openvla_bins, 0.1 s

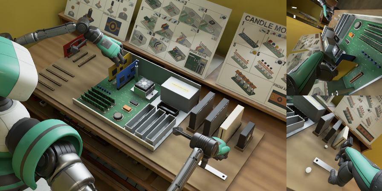R 227 223 1187, 0 74 67, 61 -53 58, 18, tips 17 24 107, 17 70 107, 6 44 74, -10 40 66, -21 39 59. L -110 -141 1484, 30 45 84, -78 -39 48, 0, tips 15 -40 124, 24 -51 126, 6 -52 125, -10 -43 55, -22 -42 50. Base. Camera 1026, 0 -74 -68

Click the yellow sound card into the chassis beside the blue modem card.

128 128 128 128 128 128 48 128 128 128 128 128 128 128 128 128 128 128 128 128 128 128 128 129 128 128 129 126 0 128 128 128 128 129 128 128 128 128 128 128 128 128 128 128 128 128 128
